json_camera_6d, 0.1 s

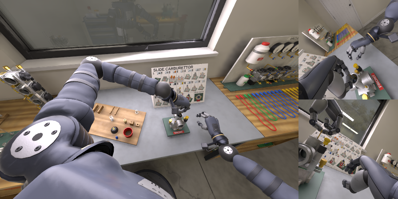R 317 126 635, -16 -5 99, 5 -100 -4, 23, tips 15 28 124, 24 66 125, 6 66 126, -10 40 66, -21 39 60. L 182 75 574, 10 66 74, -97 24 -8, 0, tips 17 -38 106, 19 -52 108, 7 -44 69, -10 -41 61, -22 -40 55. Base. Head 32 48. Camera 629, 0 -67 -74
{"right": {"position": [0.317, 0.126, 0.635], "rotation": [-0.985, -0.046, -0.164, 0.053, -0.998, -0.041], "gripper": 0.023, "thumb": [0.015, 0.028, 0.124], "index": [0.024, 0.066, 0.125], "middle": [0.006, 0.066, 0.126], "ring": [-0.010, 0.040, 0.066], "little": [-0.021, 0.039, 0.060]}, "left": {"position": [0.182, 0.075, 0.574], "rotation": [0.227, 0.711, -0.666, -0.968, 0.238, -0.076], "gripper": 0.000, "thumb": [0.017, -0.038, 0.106], "index": [0.019, -0.052, 0.108], "middle": [0.007, -0.044, 0.069], "ring": [-0.010, -0.041, 0.061], "little": [-0.022, -0.040, 0.055]}, "base": [0.000, 0.000, 0.000], "head": [0.566, 0.838]}

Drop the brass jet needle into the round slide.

{"right": {"position": [0.317, 0.126, 0.635], "rotation": [-0.985, -0.046, -0.164, 0.053, -0.998, -0.041], "gripper": 0.023, "thumb": [0.014, 0.028, 0.124], "index": [0.023, 0.066, 0.125], "middle": [0.005, 0.066, 0.126], "ring": [-0.010, 0.040, 0.066], "little": [-0.022, 0.039, 0.060]}, "left": {"position": [0.182, 0.081, 0.580], "rotation": [0.228, 0.711, -0.666, -0.968, 0.238, -0.077], "gripper": 0.000, "thumb": [0.018, -0.040, 0.105], "index": [0.019, -0.050, 0.107], "middle": [0.006, -0.044, 0.069], "ring": [-0.010, -0.041, 0.061], "little": [-0.021, -0.040, 0.055]}, "base": [0.000, 0.000, 0.000], "head": [0.565, 0.838]}
